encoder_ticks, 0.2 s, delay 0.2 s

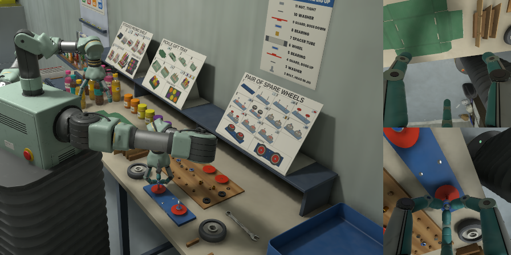R joints 85 68 -106 138 -135 93 127, 317 -295 49, 0 0 -100, -14 99 0, 16, tips 0 -17 132, 14 8 132, -14 7 133. L joints 108 40 -95 104 -113 114 -64, 478 192 250, 0 0 -100, 0 -100 0, 142, tips 0 82 147, 71 -41 147, -71 -41 147. Torso joints 409. Base. Camera -640 -1026 923, 76 46 -46, 54 -84 4
3017,2818,845,3621,516,3108,3487,16,0,-17,132,14,8,132,-14,7,133,3275,2503,971,3231,762,3348,1321,142,0,82,147,71,-41,147,-71,-41,147,409,0,0,2048

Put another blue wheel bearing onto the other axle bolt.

2997,2816,840,3613,500,3094,3494,1,0,-13,129,8,4,128,-10,3,130,3275,2503,971,3231,762,3348,1321,142,0,82,147,71,-41,147,-71,-41,147,409,0,0,2048
